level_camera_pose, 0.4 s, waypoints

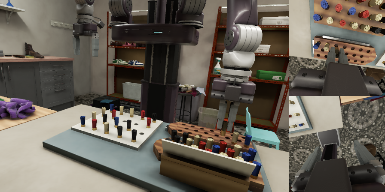R -261 21 778, 0 100 0, -91 0 42, 94. L 232 180 429, -1 100 0, -91 -1 41, 13. Base. Camera 270, 2 25 97, 100 -6 0
R435505445500600500409500542094 L558545357499600500409499541013 B500500500

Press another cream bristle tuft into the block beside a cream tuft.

L558547357500600499409500541000
